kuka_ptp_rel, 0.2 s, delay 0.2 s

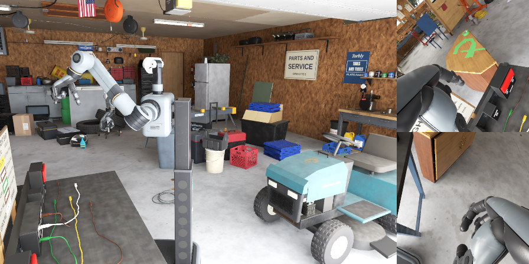R joints 16 56 -8 126 67 -100 49, 472 -254 1125, -42 21 -88, 90 -1 -43, 11, tips 17 27 107, 26 65 109, 6 44 75, -13 40 67. L joints -21 89 68 116 98 -98 22, 400 456 1425, 0 0 -100, -100 0 0, 71, tips 17 13 122, 29 -105 124, 6 -44 75, -13 -40 67. Torso joints 803. Base. Camera -267 1705 1597, 3 -97 -24, -100 -4 1

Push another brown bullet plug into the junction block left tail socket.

L: PTP_REL {A1 0.03, A2 0.12, A3 -0.05, A4 -0.09, A5 0.03, A6 0.05, A7 0.02}
SET_base({forward 12.6, left 0.2, turn_left 2.34})
